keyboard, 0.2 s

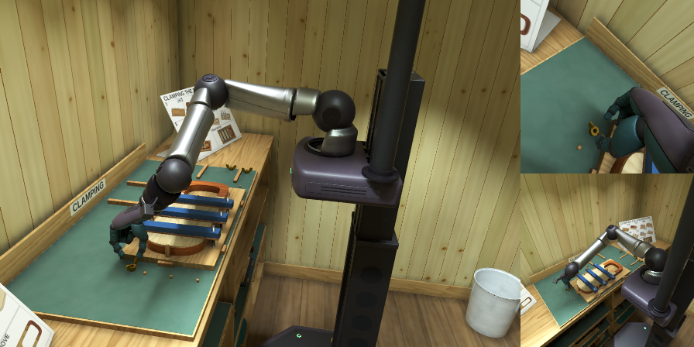R -287 581 806, 1 100 0, -100 1 10, 17, tips 15 25 124, 15 69 126, 7 44 74, -10 40 66, -21 39 60. Base. Camera 647, 2 41 91, 100 -5 0

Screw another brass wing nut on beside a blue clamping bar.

> x1
